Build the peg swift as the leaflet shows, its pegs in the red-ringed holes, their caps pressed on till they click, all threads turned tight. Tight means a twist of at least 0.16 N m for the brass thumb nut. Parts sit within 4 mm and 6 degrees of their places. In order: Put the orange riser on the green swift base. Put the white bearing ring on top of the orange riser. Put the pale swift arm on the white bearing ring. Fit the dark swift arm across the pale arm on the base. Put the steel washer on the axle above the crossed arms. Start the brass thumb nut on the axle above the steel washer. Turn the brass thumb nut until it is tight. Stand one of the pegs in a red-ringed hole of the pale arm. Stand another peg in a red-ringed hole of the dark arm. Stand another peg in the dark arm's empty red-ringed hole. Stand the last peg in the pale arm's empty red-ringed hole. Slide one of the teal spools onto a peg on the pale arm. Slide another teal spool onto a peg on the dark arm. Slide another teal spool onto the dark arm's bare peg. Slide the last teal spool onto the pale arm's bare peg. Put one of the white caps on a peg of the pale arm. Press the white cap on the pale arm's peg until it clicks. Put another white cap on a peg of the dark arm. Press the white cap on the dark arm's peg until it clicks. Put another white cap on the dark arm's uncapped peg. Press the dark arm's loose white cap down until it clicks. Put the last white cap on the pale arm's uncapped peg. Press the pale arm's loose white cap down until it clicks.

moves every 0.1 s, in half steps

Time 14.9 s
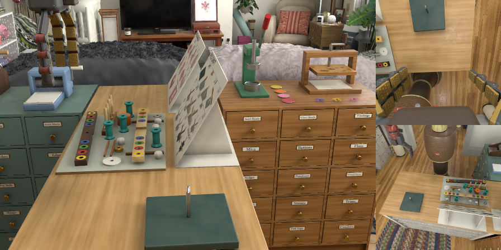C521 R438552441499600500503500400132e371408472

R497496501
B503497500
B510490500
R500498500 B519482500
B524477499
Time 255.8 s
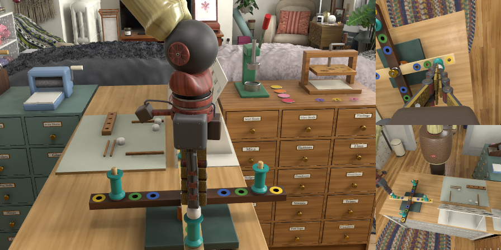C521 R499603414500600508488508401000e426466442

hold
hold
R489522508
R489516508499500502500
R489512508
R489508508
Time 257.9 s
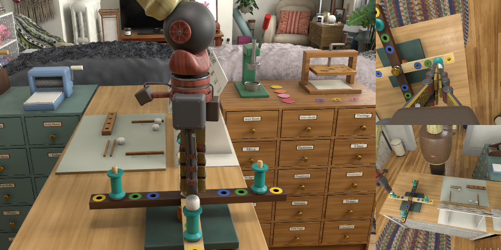C521 R499597416500600500487500401000e424458447

R494476512
R487458525
R478454552500498500500
R466470579500498500540
R461488599500498500540
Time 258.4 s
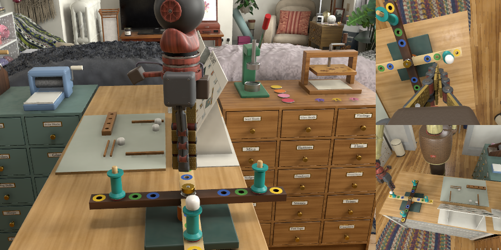C521 R495590428501600500488500401000e421449453

R460502605500498500540
R457514606501496503540
R457518606502496501540
R457518606502496501538
R456520605
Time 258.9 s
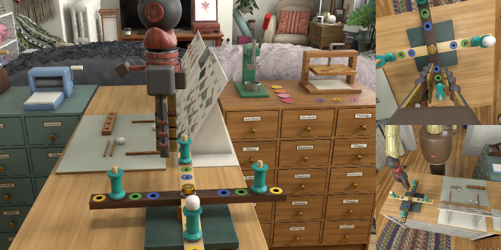C521 R485594452500600500491500400020e418443466

R456520605502496501500
R457520606
R458520604502496501500
R459520603500496500500
R457520604502494501500
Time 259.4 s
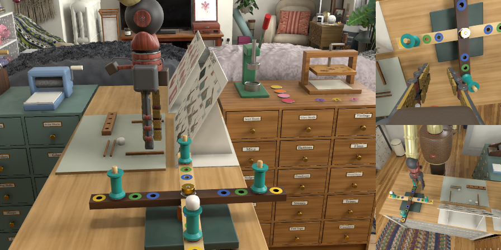C521 R474600481500600499495499400042e417441481

R458520604503494499500
R458520604503494499500
R457520604
R457520602502496501500
R457520602502496501500
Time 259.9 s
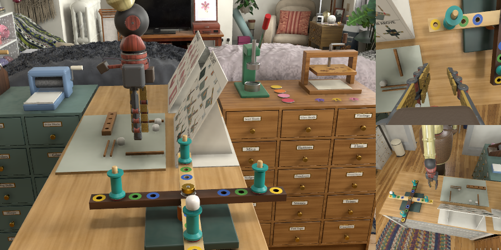C521 R464606508500600499499499400042e415443498

R457520602502494501500
R457520602
R457520602503496499500
R459520603503496499500
R459518603
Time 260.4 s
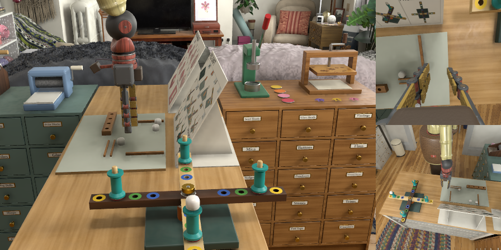C521 R454612535500600499502499400042e412446516

R459520603502496501500
R457520602
R457522602
R459528598503498499500
R463534591
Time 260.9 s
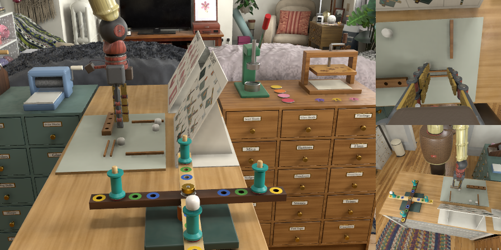C521 R444619561500600499505499400042e407453534

R473540567
R485538539502498501500
R494524512
R499506502
hold
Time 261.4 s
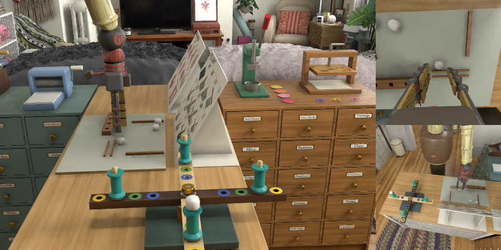C521 R441626568500600500506500400042e406460542

hold
hold
R498498499
hold
R500498496
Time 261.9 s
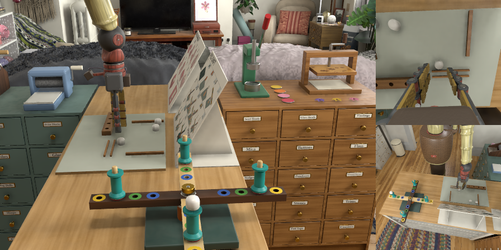C521 R441626568500600500506500400042e406460542

R501498494
hold
hold
hold
R498510499
R501526498
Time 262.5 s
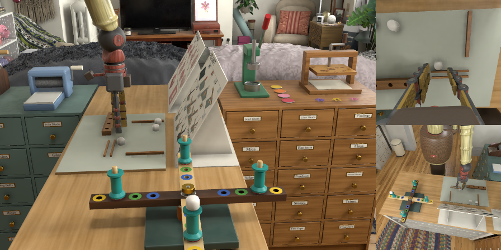C521 R441626568500600500506500400042e407461541

R499538497
R503536499501500498471
R499530497
R498522499
R496510498
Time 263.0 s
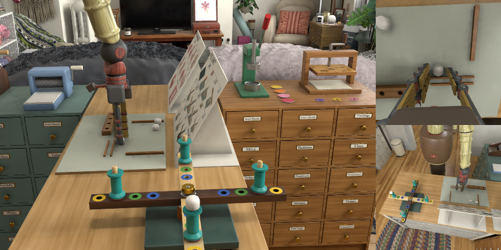C521 R442636568500600500506500400040e409469543

hold
hold
hold
Re514506507
hold
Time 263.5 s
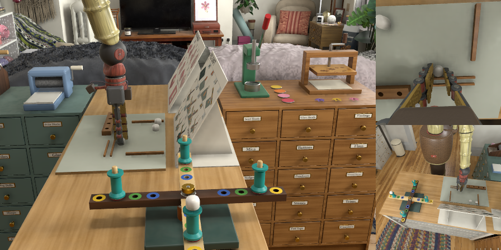C521 R441636568500600500506500400023e409469543

hold
hold
R498470499
R499442497
R501408498
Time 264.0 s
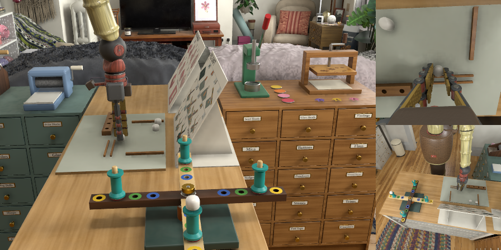C521 R442632568501600500506500400023e408465543

R498394495
R505392489
R517406475
R540426453
R559442431
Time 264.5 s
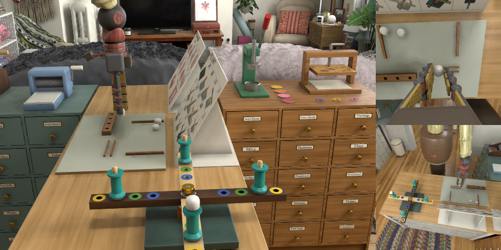C521 R445608563501600500506500400023e404446534

R570458419
R573468414
R572476411
R574482412
R574484412
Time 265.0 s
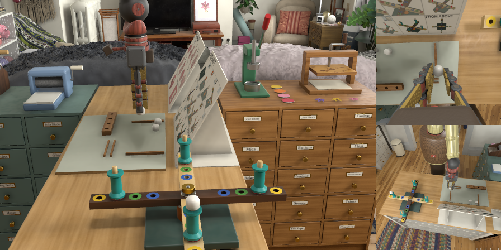C521 R464601542500600501506501400023e411443519

R574484412
R575484410
R573486409
R575484410
R574484412
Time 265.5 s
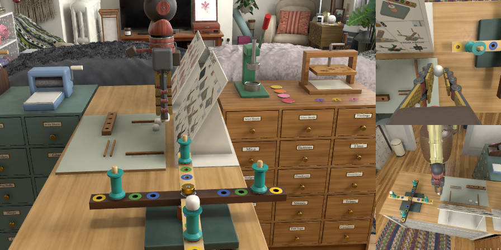C521 R481599522500600501506501400023e419445505

R574484412
R574484412
R574484412
R572484411
R572484411
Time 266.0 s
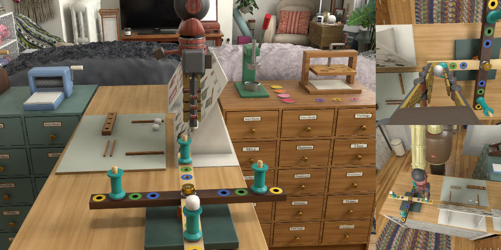C521 R500596500499600501506501400023e427451492

R574482412
R574484412
R574484412
R572484411
R572486411
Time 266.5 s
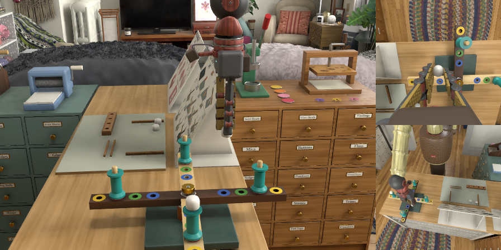C521 R522592476499600501506501400023e434462479

R571494413
R567504420
R548518441
R526526466
R508520488
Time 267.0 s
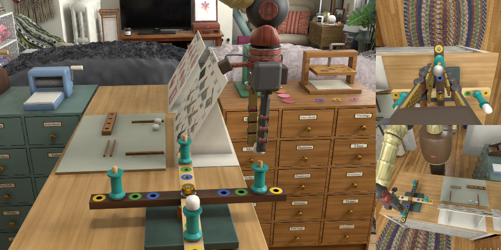C521 R536595458499600501506501400023e441480470

hold
R496494503498500499500
hold
hold
R496506503
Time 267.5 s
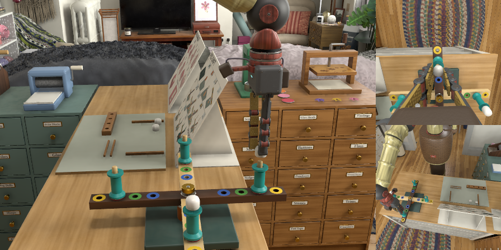C521 R537596458500600500506500400023e441481470

R494510504
R494508504
hold
R496496500
hold
hold
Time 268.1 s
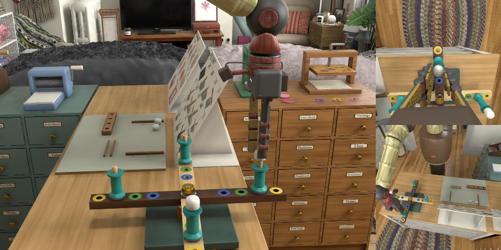C521 R537598458500600500506500400023e441482471

hold
hold
R495494502
hold
R495494502
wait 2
R497498501
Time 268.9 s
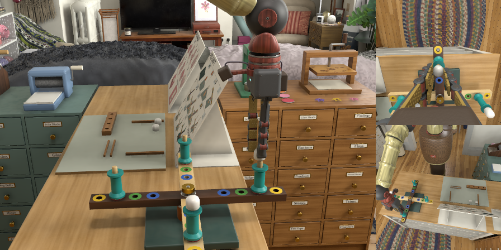C521 R536598458500600500506500400023e441482471

R498502499
R498506499
R498510499
R497510501
R496506500
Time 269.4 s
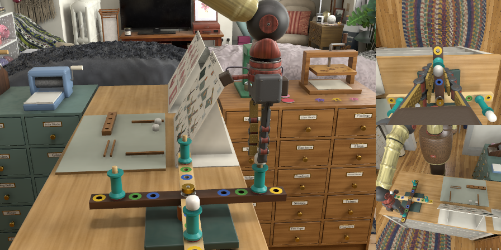C521 R537600458500600500506500400023e442485470

hold
R496498500
hold
hold
hold
R495496502500500500510
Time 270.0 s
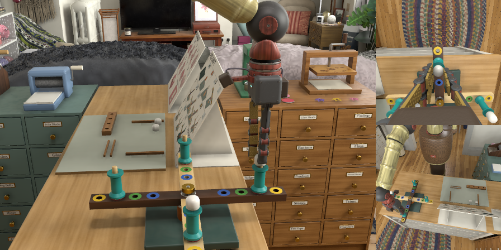C521 R537601458500600500506500400023e442485470

R495496502500500500508
hold
hold
hold
hold
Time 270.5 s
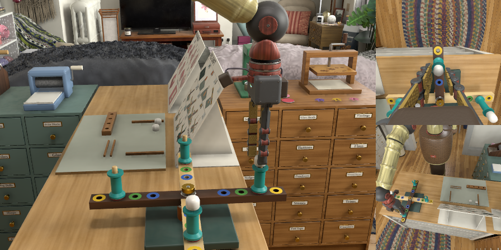C521 R537601458500600500506500400031e442485471

R496488500
R496476500
R498470499500500500469
hold
hold
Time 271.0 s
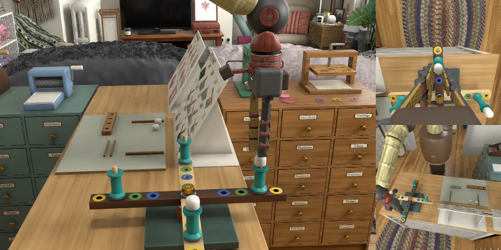C521 R537597458500600500506500400017e441482471

hold
hold
hold
R495498502
R495502502
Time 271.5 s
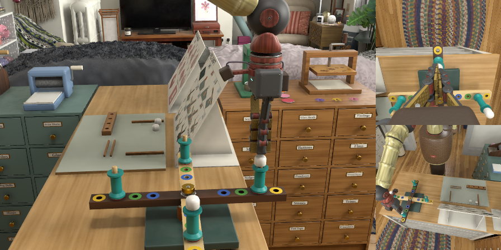C521 R537598458500600500506500400000e441483471

R499508502499500502500
R504512500499500506500
R506514501500500509500
R502516501501500507500
R497516501500500504500
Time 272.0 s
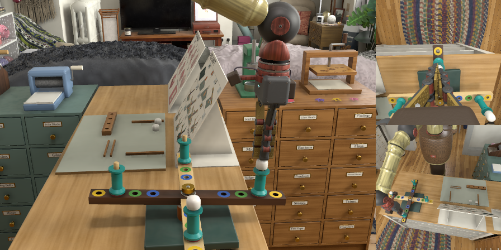C521 R539602458494600500506500400000e443494471

R491514500
R486522502499500502500
R486528502500500504500
R486532502
R487534500
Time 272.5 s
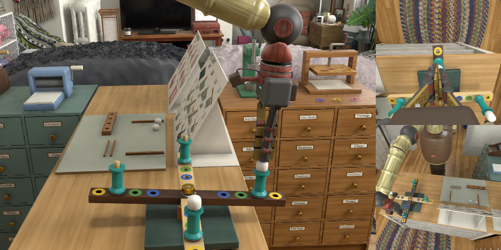C521 R539603458493600500506500400000e444501471

R484536501
hold
hold
R482528500
R485524499
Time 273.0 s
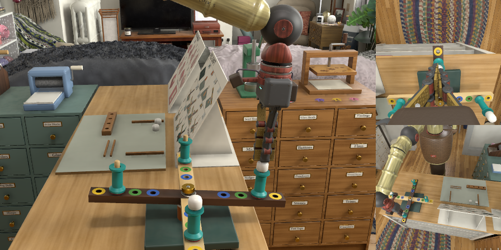C521 R539603459493600500506500400000e444503471

R485518499
R485512499500500500500
R487506500
R487500500
R489496499501500498500
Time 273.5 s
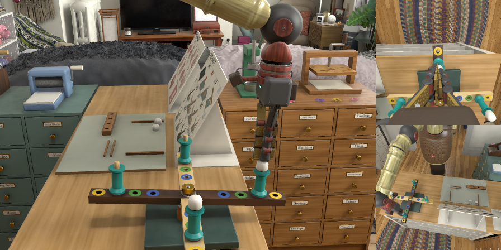C521 R539602458493600500506500400000e444500471

R489494499
R489492499
R489488499499500497500
R489486499501500494500
R487480500500500491500
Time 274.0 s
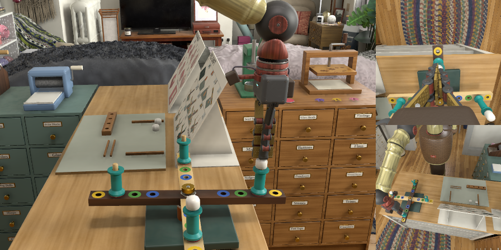C521 R538601458495600500506500400000e443492471

R487476500500500491500
R488470501
hold
R496490500501500498500
hold
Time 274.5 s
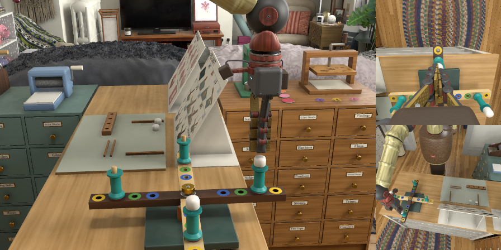C521 R537597458500600500506500400000e441482471

hold
hold
hold
hold
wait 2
R496484500500500500540
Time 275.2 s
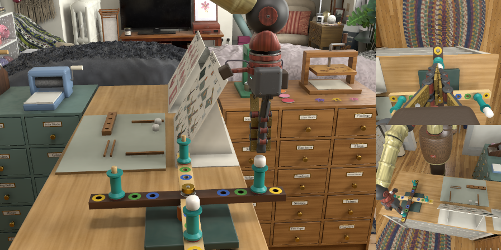C521 R537597458500600500506500400000e441481470

R496474503500500500540
R499472502500500500540
R496480503500500500540
R497490501500500500540
R497494501500500500540
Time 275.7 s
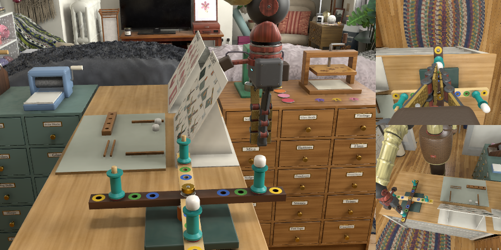C521 R537592458500600500506500400006e440479471

R496498500500500500540
R496496500500500500536
hold
hold
hold
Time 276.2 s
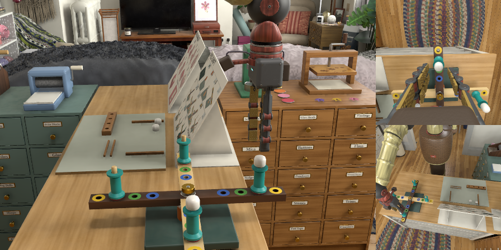C521 R537593458500600500506500400049e440479471

hold
hold
hold
R496512500
R494530499
R491550500
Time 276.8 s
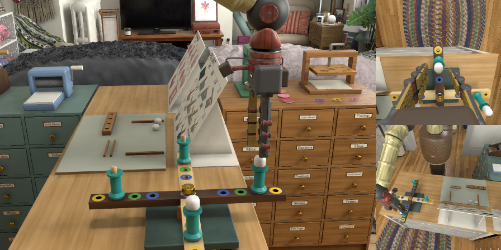C521 R536597458500600500506500400050e441481471

R496552500
R496552500
R497544501
R496534500
R496524500
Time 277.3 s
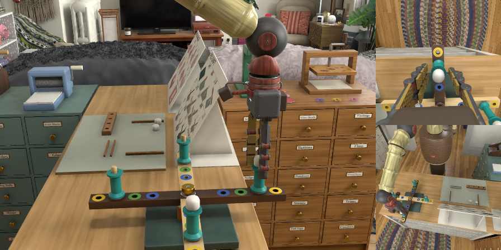C521 R537609458500600500506500400050e442491470

R496512500
hold
hold
R495494502500500500476
R495496502
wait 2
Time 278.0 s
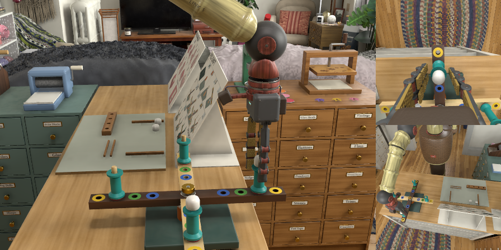C521 R536611458500600500506500400050e442493470

hold
hold
hold
hold
hold
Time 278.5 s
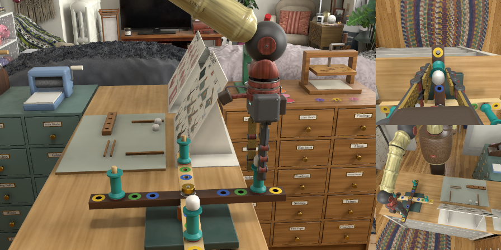C521 R536611458500600500506500400033e442492470

hold
hold
hold
R502504501500500504500
R502510501499500511500
R500512500
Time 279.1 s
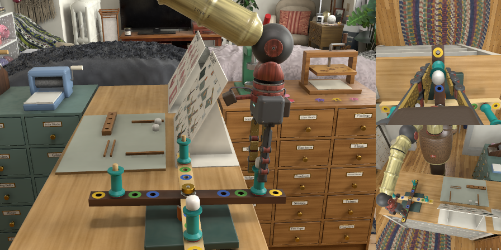C521 R537612458495600500506500400032e443500470

R497506501500500504500
R493502501499500502500
R490508502
R488512501
R488516501499500502500
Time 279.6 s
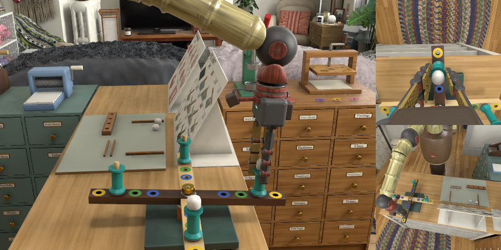C521 R538613458494600500506500400032e444506471

R488516501
hold
hold
hold
hold
R489500499
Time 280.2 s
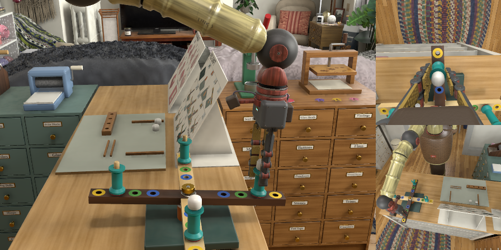C521 R538614458493600499506500400032e444508471

R491494500501500498500
R491490500
R491486500
R491484500500500496500
R491480500500500491500
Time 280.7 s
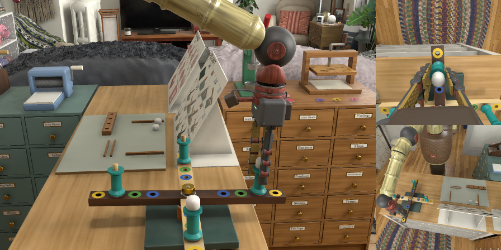C521 R538613458496600500506500400032e444503471

R489480499500500491500
R489486499501500494518
R493492501
hold
hold
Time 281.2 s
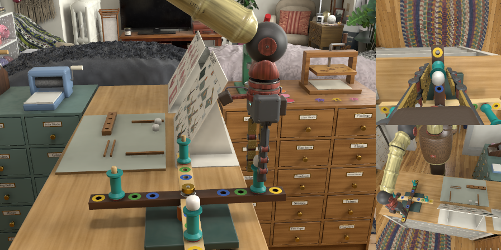C521 R537611458499600500506500400041e443494470

hold
R496494500
hold
hold
hold
R496470500
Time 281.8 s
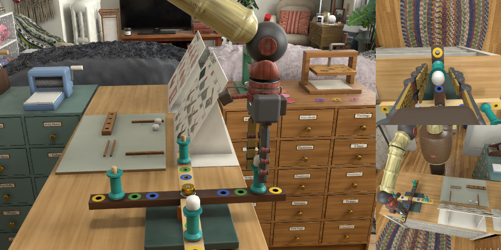C521 R537611458499600500506500400050e443494470

R496442500
R497406501
R491394504
R484400514
R469424529500500500492
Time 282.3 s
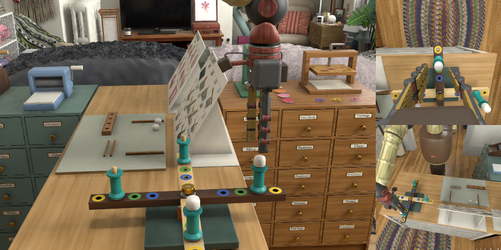C521 R536591459500600500506500400050e440476471

R450458555
R435478575
R424500589
R424510592
R428520594
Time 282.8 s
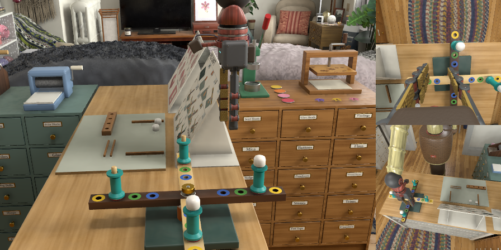C521 R520587477500600500506500400043e432457481

R432524591
R433526592
R435524593
R436524595
R439524594
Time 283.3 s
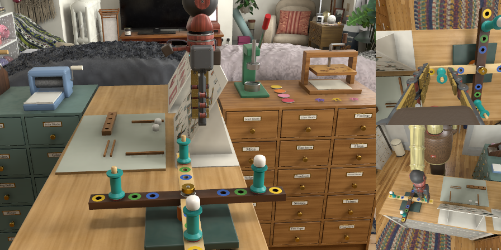C521 R506593499500600499506499400042e427451494

R440526595
R444524597
R443526599
R448524599
R449524600
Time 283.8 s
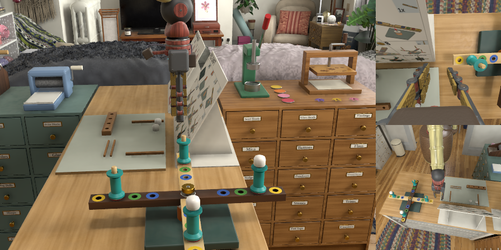C521 R492601524500600499506499400042e423452509

R451526601
R455526603
R457524604
R460524605
R462524606
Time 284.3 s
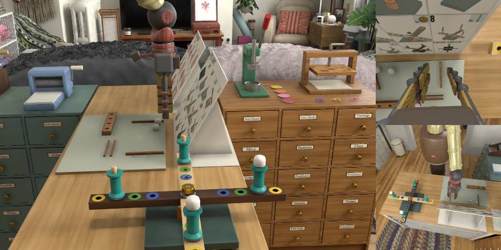C521 R480608551500600499506499400042e419457526

R464524607
R465524605
R466524606503502499500
R471524606
R472532605
